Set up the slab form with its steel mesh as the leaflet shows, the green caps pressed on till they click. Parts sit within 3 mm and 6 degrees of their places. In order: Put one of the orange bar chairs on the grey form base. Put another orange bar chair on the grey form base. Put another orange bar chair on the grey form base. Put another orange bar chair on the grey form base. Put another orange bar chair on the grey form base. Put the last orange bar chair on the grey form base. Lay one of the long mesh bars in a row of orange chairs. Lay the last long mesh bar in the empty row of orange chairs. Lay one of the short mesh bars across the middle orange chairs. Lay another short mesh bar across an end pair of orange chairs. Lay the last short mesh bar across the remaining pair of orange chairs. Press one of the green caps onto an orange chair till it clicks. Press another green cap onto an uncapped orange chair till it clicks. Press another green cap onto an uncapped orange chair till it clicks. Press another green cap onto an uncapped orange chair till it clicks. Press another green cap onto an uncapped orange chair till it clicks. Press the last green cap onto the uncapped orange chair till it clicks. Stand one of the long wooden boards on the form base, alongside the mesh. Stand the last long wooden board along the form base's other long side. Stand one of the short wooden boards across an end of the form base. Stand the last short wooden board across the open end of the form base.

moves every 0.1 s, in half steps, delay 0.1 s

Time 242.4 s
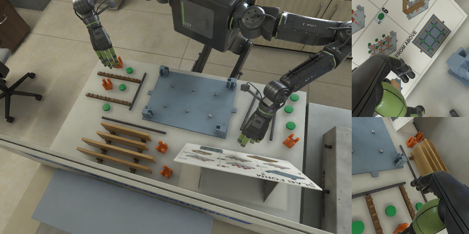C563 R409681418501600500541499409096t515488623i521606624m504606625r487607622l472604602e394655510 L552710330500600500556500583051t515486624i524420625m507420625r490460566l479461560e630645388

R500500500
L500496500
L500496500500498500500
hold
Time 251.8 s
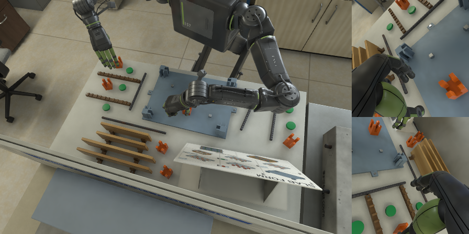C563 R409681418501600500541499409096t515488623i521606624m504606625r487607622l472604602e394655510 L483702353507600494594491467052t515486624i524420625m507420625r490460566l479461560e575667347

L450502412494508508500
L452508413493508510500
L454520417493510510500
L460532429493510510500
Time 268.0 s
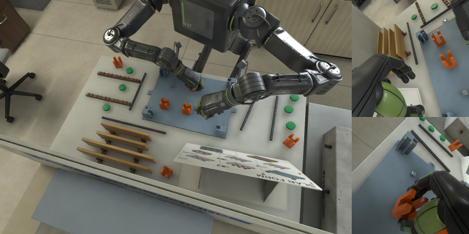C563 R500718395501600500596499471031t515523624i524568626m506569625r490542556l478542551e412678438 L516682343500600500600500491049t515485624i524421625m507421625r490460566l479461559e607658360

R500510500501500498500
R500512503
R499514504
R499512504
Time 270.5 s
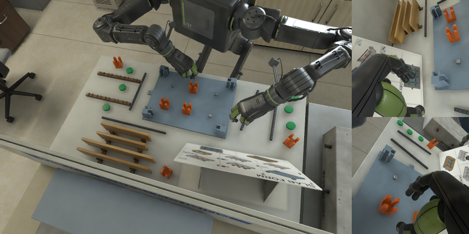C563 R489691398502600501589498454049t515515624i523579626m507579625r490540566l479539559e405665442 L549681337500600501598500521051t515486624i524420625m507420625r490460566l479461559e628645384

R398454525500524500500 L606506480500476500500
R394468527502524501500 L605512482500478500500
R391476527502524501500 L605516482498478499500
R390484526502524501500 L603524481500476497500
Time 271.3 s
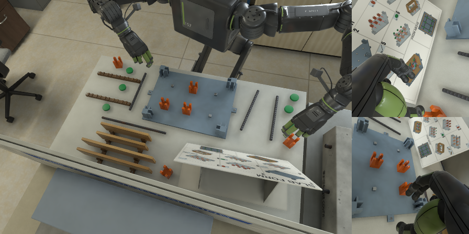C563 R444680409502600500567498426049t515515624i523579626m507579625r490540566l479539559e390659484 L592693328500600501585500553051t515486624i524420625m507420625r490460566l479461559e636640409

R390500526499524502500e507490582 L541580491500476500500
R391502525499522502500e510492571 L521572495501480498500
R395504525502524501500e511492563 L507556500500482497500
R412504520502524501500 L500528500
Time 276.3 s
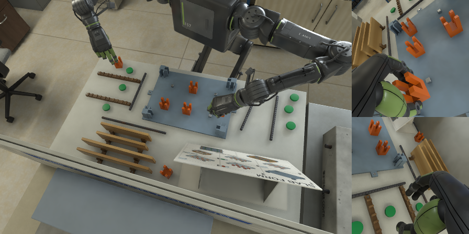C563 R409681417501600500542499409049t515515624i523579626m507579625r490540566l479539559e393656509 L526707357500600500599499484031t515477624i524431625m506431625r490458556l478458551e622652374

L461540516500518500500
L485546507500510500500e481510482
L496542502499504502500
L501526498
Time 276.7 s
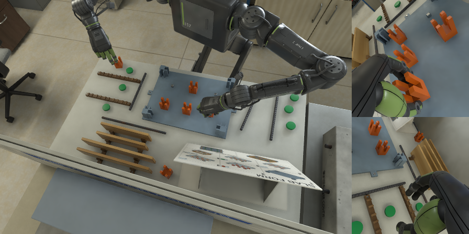C563 R409681417501600500542499409049t515515624i523579626m507579625r490540566l479539559e393656509 L518716360501600500596499473031t515477624i524431625m506431625r490458556l478458551e613658365

hold
hold
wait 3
L503498502
hold
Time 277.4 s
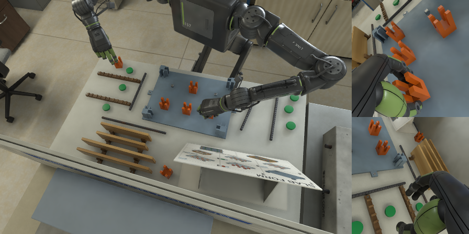C563 R409681417501600500542499409049t515515624i523579626m507579625r490540566l479539559e393656509 L518718360500600499596499473031t515477624i524431625m506431625r490458556l478458551e613659365

hold
hold
L502500501502500501500
L502504504
L502510504
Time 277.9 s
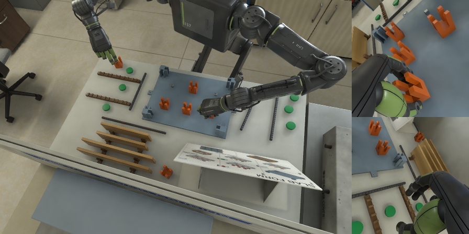C563 R409681417501600500542499409049t515515624i523579626m507579625r490540566l479539559e393656509 L518718360500600500596500473031t515477624i524431625m506431625r490458556l478458551e613658365

L502512501
L500512500
L500514500
L500512500
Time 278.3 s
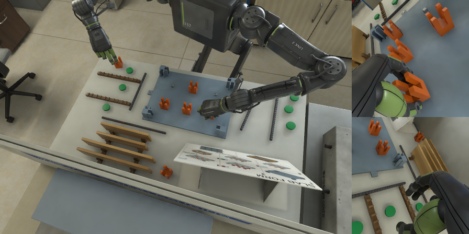C563 R409681417501600500542499409049t515515624i523579626m507579625r490540566l479539559e393656509 L518721360500600500596500473031t515477624i524431625m506431625r490458556l478458551e613659365

L502510501
hold
hold
Lt501488498i499506499m500506498r500499500
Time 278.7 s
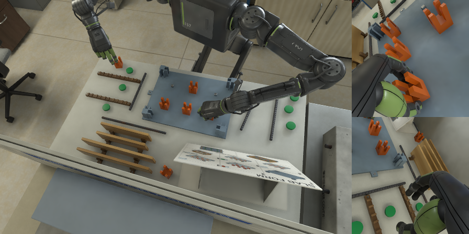C563 R409681417501600500542499409049t515515624i523579626m507579625r490540566l479539559e393656509 L518723360500600500596500473031t515477624i524431625m506431625r490458556l478458551e613659365

L500498500t500496499i500502499m500502499
Lt500501500i500499500m500499500r500501500
Lt500503500i500497500m500497500r500501500
Lt500505500i500495500m500495500
Lt500508500i500491500m500491500r500501504l500502504
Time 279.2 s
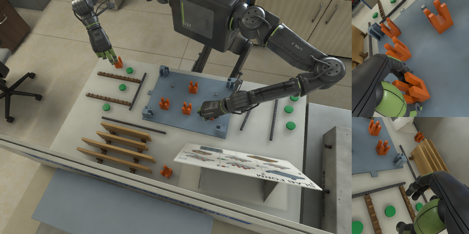C563 R409681417501600500542499409049t515515624i523579626m507579625r490540566l479539559e393656509 L518723360500600500596500473035t515479624i524429625m507429625r490458556l478458551e613660365

Lt500505500i500493500m500493500l500501503
Li500496500r500501507l501502506
R499498504499502502500t500499500i500501500m500501500 L500494503l500500503
R494496515499508502500 L502480501r500500504l500500503
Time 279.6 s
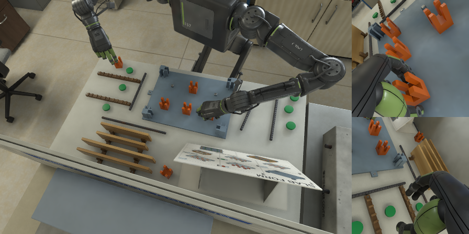C563 R409681417501600500542499409049t515515624i523579626m507579625r490540566l479539559e393656509 L518723360500600500596500473049t515485624i524421625m507421625r490459561l478460554e613660365

R487494532500514500500 L502462501l500500502
R477494552500516500500t500499500 L500438503500498500500r500500502
R470498569500518500500 L500420503500496500500l501501502
R465518579500518500500 L501406498501494498500
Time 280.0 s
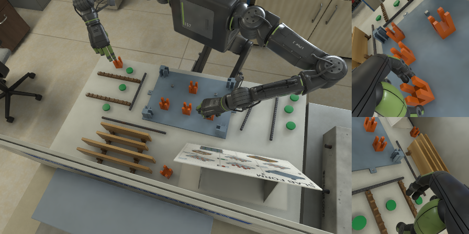C563 R405681423500600499534499406051t515514624i523580626m507580625r490540566l479539559e396654517 L518715360500600500596500473049t515485624i524421625m507421625r490460565l478460558e614658366

R465540576500518500500 L500400493501490498500
R473566562501518498500 L497398483500488500500
R481582543501518498500 L496402475500488500500
R490588525500518500500 L493418458503490500500
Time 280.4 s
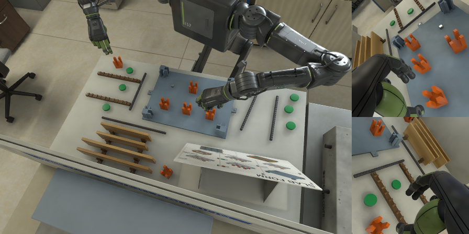C563 R398689439501600499520499402051t515514624i523580626m507580625r490540566l479539559e406649535 L518695358500600500598500480049t515485624i524421625m507421625r490460566l479461559e614655366

R493586513502518501500 L491440441503490500500
R496570505502516501500 L491468437501488498500
R499550502500512500500 L493490448500488500500
R502526501499508502500 L497500470
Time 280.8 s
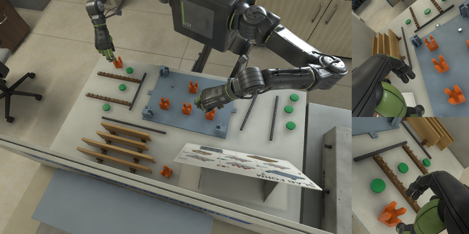C563 R397707443500600500508500400051t515514624i523580626m507580625r490540566l479539559e410646538 L516681348501600501599499488049t515485624i524421625m507421625r490460566l479461559e609654361

L500500490
R502498501500500500500
R500498500
hold
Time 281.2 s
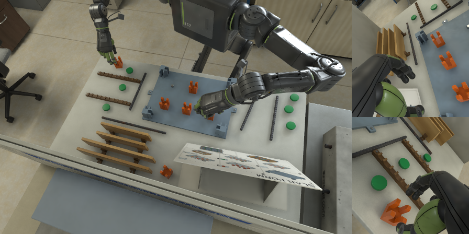C563 R397711443500600500504500400051t515514624i523580626m507580625r490540566l479539559e410646539 L516681344500600501600500491049t515485624i524421625m507421625r490460566l479461559e607654360

hold
hold
R503498500
hold
hold
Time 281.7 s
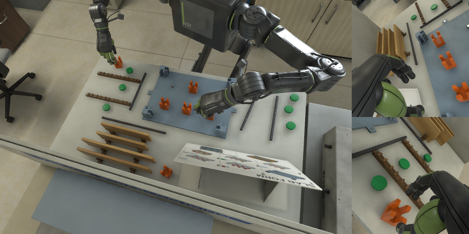C563 R397711443500600500505500400051t515514624i523580626m507580625r490540566l479539559e410646538 L516681344500600501600500491049t515485624i524421625m507421625r490460566l479461559e608654360

hold
R500514500
R502530501499502502500
R500542503
R500544503t500501500i500499500
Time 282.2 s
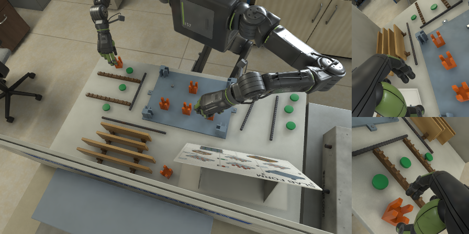C563 R397714443500600500504500400051t515514624i523580626m507580625r490540566l479539559e409647538 L516681344500600501600500491049t515485624i524421625m507421625r490460566l479461559e608654360

R500538500t500506500i500497500m500498500
R501530498t500505500i500495500m500496500
R500522500t500505500i500495500m500495500
R500512500t500504500i500495500m500495500
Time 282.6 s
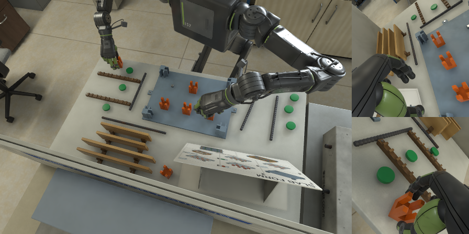C563 R397722443500600499504499400045t515518624i523577626m507578625r490540566l479539559e408648536 L516681344500600501600500491049t515485624i524421625m507421625r490460566l479461559e608654360

R500504500i500494500m500495500
Rt500503500i500494500m500496500
Rt500503500i500494500m500496500
Rt500501500i500499499m500496500
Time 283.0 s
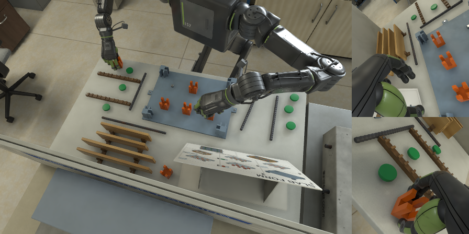C563 R397724443499600499504499400035t515521624i523571626m507572625r490540566l479539559e407648536 L516681344500600501600500491049t515485624i524421625m507421625r490460566l479461559e608654360

Rt500499500m500495500
Rt500503500i500497500m500499500
R500496500t501511498i500493499m500498499r500500499l500501499
R503480500500496500500t501518496i499491498m499495498r500500497l500500497
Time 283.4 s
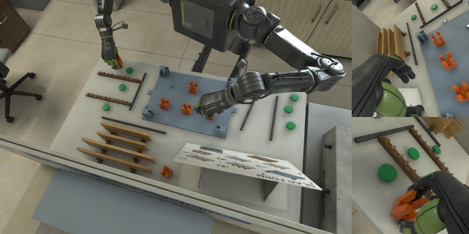C563 R397724443499600499504499400034t515520625i523569625m507569625r490540566l479539559e407648536 L516681344500600501600500491049t515485624i524421625m507421625r490460566l479461559e608654360

R507462497500492500500t501519496i499491498m499493498l501500497
R528446488502484501500i499490498m499492498r500500497l501500497
R552438479502478501500m500492497r500500497l501501498
R575444468500474500500t502517496i499489497l500500498
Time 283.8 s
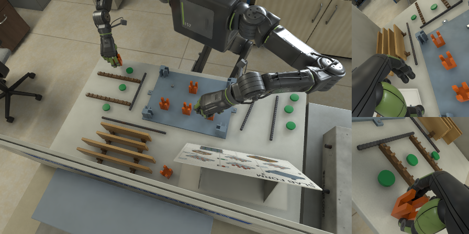C563 R399717442499600500510500400031t514523624i524568626m506569625r490540563l479539556e408647537 L516681344500600501600500491049t515485624i524421625m507421625r490460566l479461559e608654360

R589454463500474500500r500500497l500500498
R597464459501474498500
R598470457501474498500r500501497l500501498
R601476457500474500500
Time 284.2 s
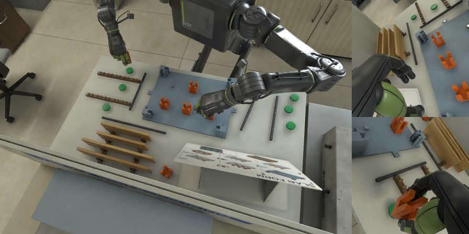C563 R417707434499600500529500404031t514522624i524567625m506569625r491540559l479539554e404651531 L516681344500600501600500491049t515485624i524421625m507421625r490460566l479461559e608654360

R602480458500474500500e457536419
R601484460498474499500t503518496r499501498l500501499e463530401
R601486457498474499500
R602488458500474497500
